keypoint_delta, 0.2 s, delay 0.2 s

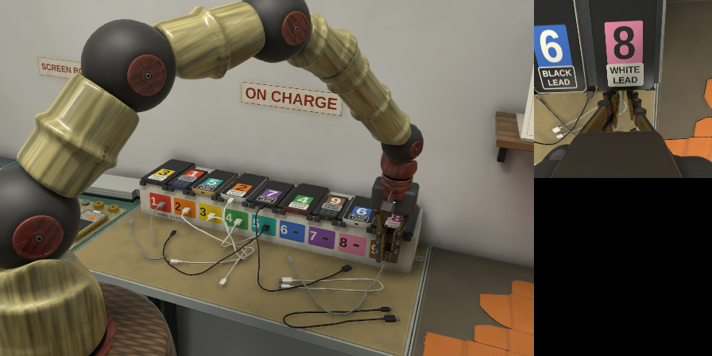R 291 616 1009, 4 99 11, 93 1 -37, 15. Base. Camera 682, 1 40 92, 100 -3 0

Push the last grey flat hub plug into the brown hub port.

R501501500486500506514500495 B500500500
